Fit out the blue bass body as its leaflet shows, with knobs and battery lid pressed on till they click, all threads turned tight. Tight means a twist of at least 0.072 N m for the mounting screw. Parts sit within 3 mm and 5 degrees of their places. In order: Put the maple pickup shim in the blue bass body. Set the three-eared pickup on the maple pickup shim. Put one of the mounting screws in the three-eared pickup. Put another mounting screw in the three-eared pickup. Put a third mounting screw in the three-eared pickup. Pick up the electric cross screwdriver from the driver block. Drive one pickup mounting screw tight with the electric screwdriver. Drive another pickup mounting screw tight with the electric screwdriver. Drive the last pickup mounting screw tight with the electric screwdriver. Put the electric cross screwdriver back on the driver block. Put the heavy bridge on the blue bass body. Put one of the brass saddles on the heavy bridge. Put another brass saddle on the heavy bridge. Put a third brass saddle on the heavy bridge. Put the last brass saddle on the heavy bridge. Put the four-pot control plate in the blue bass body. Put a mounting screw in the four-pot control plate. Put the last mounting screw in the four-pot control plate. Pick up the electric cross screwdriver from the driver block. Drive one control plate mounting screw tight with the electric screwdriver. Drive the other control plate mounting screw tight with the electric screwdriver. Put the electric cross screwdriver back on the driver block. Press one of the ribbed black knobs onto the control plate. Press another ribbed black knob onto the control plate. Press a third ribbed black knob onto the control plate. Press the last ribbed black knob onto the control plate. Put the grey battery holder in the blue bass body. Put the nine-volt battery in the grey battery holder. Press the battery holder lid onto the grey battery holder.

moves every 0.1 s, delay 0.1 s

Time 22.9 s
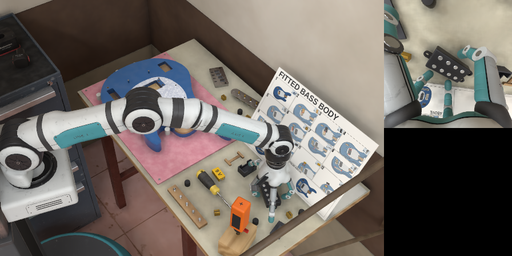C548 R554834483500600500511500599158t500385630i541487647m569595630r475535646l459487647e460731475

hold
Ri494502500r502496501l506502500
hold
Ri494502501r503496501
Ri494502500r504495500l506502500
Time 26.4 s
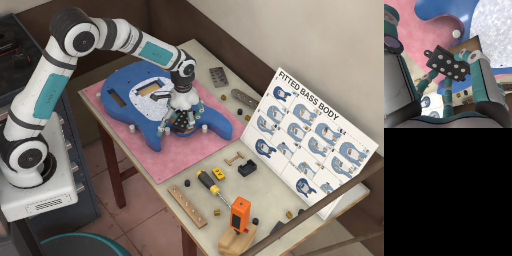C548 R480815551501600499575500566158t500385630i533488648m569595630r483525647l471491647e418687504

R468495542501512501500
R469495543501511500500
R470495544501511500500
R470495544501512500500
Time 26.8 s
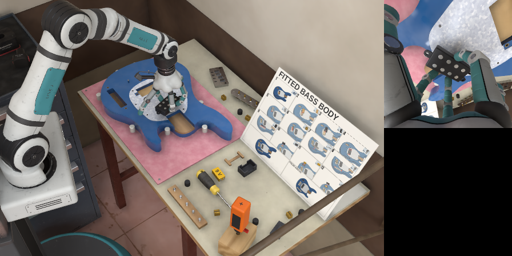C548 R465813573500600500587500549158t500385630i533488648m569595630r483525647l471491647e412688511

R470496544501512500500
R470497542501511501500
R472499539500510501500
R480504528500507500500
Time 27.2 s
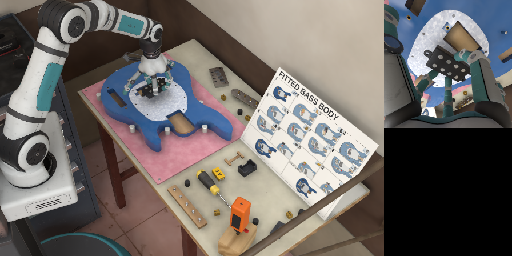C548 R454813590500600500594500535158t500385630i533488648m569595630r483525647l471491647e408692521

R488507516501504500500
R495504506
hold
hold
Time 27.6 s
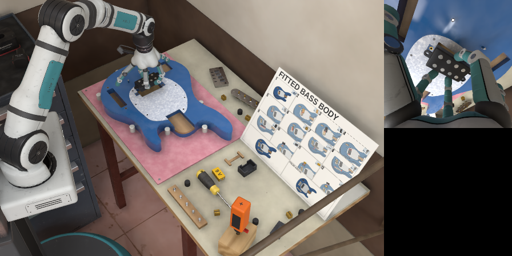C548 R449815597500600500595500530158t500385630i533488648m569595630r483525647l471491647e407695524

hold
hold
R500498498
hold
R500498498
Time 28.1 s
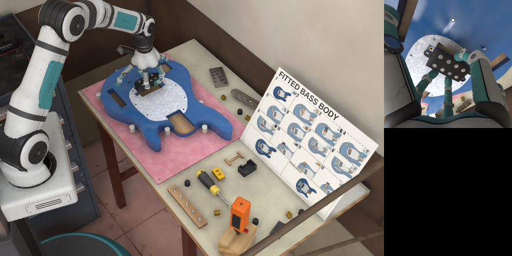C548 R449815597500600500595500530158t500385630i533488648m569595629r483525647l471491647e407695523

hold
hold
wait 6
R500505498500502501500
R501511498500503502500
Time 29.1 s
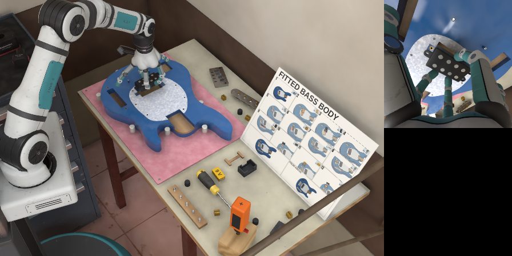C548 R450816597499600500596501529158t500385630i533488648m569595629r483525647l471491647e408695524

R501512498
R500508498
R499506498
R499505499
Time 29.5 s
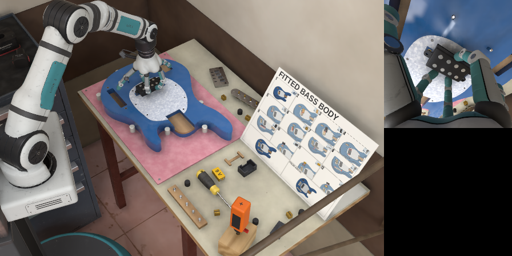C548 R450821596498600500596502527158t500385630i533488648m569595629r483525647l471491647e409697525

R499503499
hold
Rr499500499l500500499
Ri491503497r498500499
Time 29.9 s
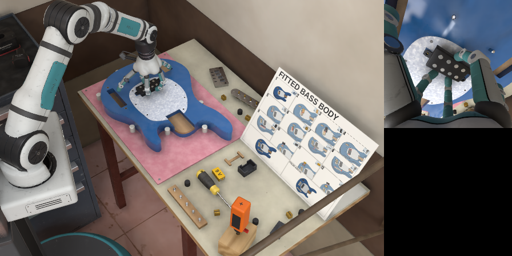C548 R450822596498600500596502527158t500385630i533488648m569595630r482525647l470491647e409698526

Rl500499499
Rr500498498l503499498
Ri506498500r497503499l496497499
Ri505498500
